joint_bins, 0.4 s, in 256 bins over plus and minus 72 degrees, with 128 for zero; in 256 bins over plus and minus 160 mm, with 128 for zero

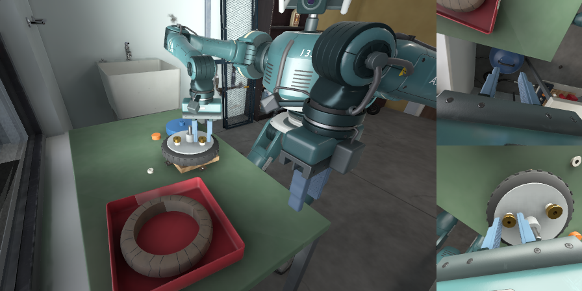R joints 102 24 -101 101 -80 82 23, 431 -58 86, -1 -1 -100, 79 -62 0, 30. L joints 99 52 -84 84 94 -104 -63, 507 319 173, -1 1 -100, -99 10 1, 36. Torso joints 322. Base. Camera 781 415 412, -57 -64 -52, -76 65 3

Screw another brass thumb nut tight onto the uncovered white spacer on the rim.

125 129 132 128 125 131 43 70 128 128 128 128 128 128 128 84 128 128 128 128
